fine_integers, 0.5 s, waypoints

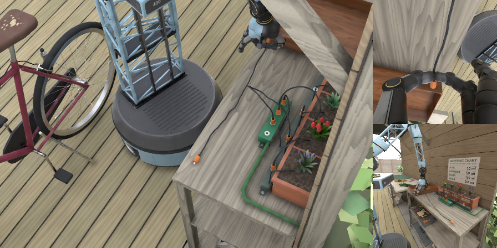R 485 223 96, -5 18 -98, -85 -52 -5, 0, tips 0 -14 158, 30 94 176, 0 6 161, -30 97 176. Camera 1364 -740 1506, -47 29 -83, 62 78 -8
48478,22254,9617,-26243,14612,1912,0,0,-1354,15764,3034,9365,17619,0,646,16091,-3034,9704,17604

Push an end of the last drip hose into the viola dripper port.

51362,24871,12125,-27175,11233,-3639,0,0,399,14616,3034,9375,17664,0,-2268,13787,-3034,9464,17604
